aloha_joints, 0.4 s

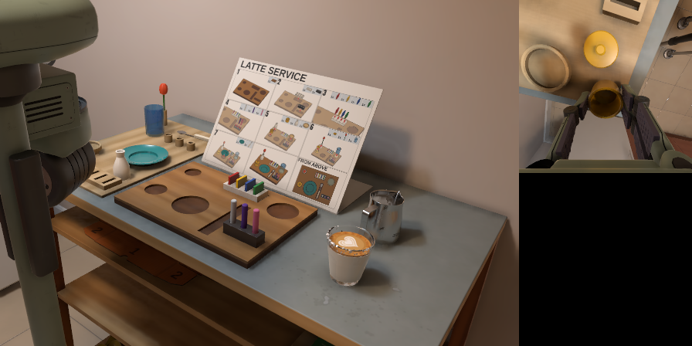R joints -116 100 83 111 78 93 80, 456 396 41, 0 0 -100, -97 -26 0, 49. Torso joints 577. Base. Camera -167 -689 546, 74 51 -43, 59 -81 6
[-2.029, 1.739, 1.446, 1.930, 1.366, 1.625, 1.393, 0.41, 0.577, 0.000, 0.000, 0.000]

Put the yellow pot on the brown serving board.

[-2.027, 1.750, 1.431, 1.926, 1.351, 1.635, 1.393, 0.38, 0.577, 0.000, 0.000, 0.000]
